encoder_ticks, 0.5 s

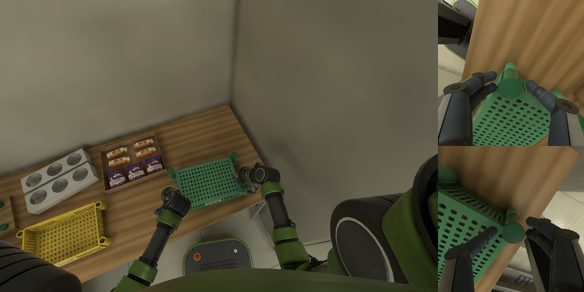R joints 1 -16 99 34 -58 121, 398 -177 98, 0 0 -100, -70 -71 0, 48, tips 0 -32 145, 12 33 146, -12 32 146. L joints -28 -20 102 -39 -65 -107, 350 150 96, 0 0 -100, 83 56 0, 48, tips 0 34 145, 12 -32 146, -12 -31 147. Torso joints 831. Base. Camera 98 -10 1021, 50 -7 -86, -14 -99 0
2064,1866,3172,2432,1390,3427,48,0,-32,145,12,33,146,-12,32,146,1734,1817,3205,1609,1303,835,48,0,34,145,12,-32,146,-12,-31,147,831,0,0,2048

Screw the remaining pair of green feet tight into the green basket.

1990,1885,3260,2364,1215,3140,48,0,-33,145,12,32,147,-12,32,146,1774,1815,3286,1616,1122,1155,48,0,34,145,12,-32,146,-12,-32,147,831,0,0,2048
